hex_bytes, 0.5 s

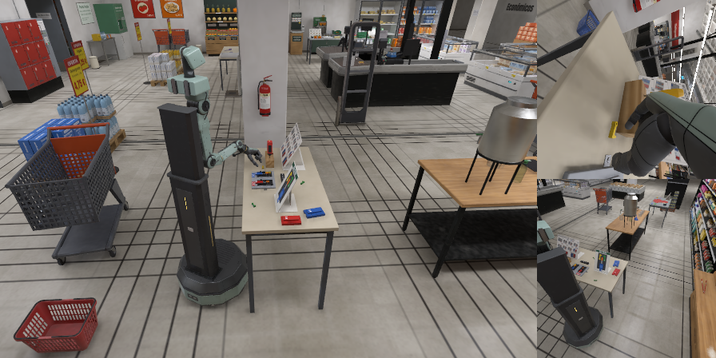R -88 1211 2242, 56 79 -25, 40 0 92, 33, tips 19 20 149, 20 92 150, 8 53 90, -14 49 80. Base. Camera 2133, 0 52 85, 100 0 0

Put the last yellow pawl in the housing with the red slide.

81395287D6236B55C5B60800800800800800800800800800800800800800800800
